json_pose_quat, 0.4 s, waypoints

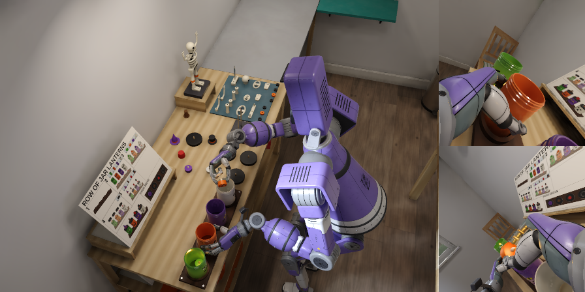R 422 101 228, -49 84 -24, 86 50 0, 18, tips 15 24 124, 15 69 125, 7 45 63, -10 43 56. L 422 297 82, 93 0 -37, 0 -100 0, 86, tips 15 3 124, 21 -98 125, 4 -98 125, -13 -99 122. Base. Camera 54 939 1552, 26 -59 -77, -94 -34 -6
{"right": {"position": [0.422, 0.101, 0.228], "rotation": [0.536, -0.393, -0.681, -0.307], "gripper": 0.018, "thumb": [0.015, 0.024, 0.124], "index": [0.015, 0.069, 0.125], "middle": [0.007, 0.045, 0.063], "ring": [-0.010, 0.043, 0.056]}, "left": {"position": [0.422, 0.297, 0.082], "rotation": [0.001, -0.827, 0.000, -0.562], "gripper": 0.086, "thumb": [0.015, 0.003, 0.124], "index": [0.021, -0.098, 0.125], "middle": [0.004, -0.098, 0.125], "ring": [-0.013, -0.099, 0.122]}, "base": [0.000, 0.000, 0.000]}

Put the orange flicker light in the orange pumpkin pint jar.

{"right": {"position": [0.422, 0.102, 0.228], "gripper": 0.003, "thumb": [0.018, 0.053, 0.114], "index": [0.019, 0.041, 0.115], "ring": [-0.010, 0.042, 0.056]}, "left": {"position": [0.426, 0.297, 0.073], "rotation": [0.000, -0.828, 0.001, -0.561], "gripper": 0.061, "thumb": [0.015, -0.016, 0.125], "index": [0.021, -0.086, 0.126], "middle": [0.004, -0.091, 0.125], "ring": [-0.013, -0.091, 0.122]}}
